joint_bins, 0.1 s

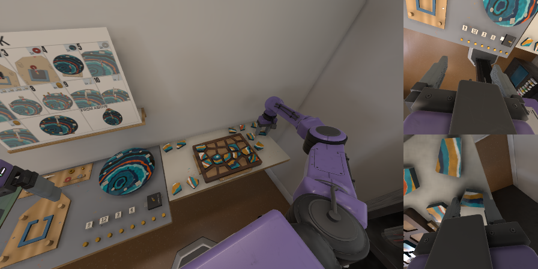R joints 80 67 84 48 -56 -90 27, 502 -641 17, 0 0 -100, -34 -94 0, 49. L joints 156 68 53 122 -14 -125 93, 373 276 312, 0 0 -100, 0 -100 0, 94. Torso joints 776. Base. Camera 122 -34 632, 62 -30 -72, -43 -90 0

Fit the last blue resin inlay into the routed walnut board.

132 131 128 134 127 125 133 110 128 128 128 128 128 128 128 255 128 128 128 128
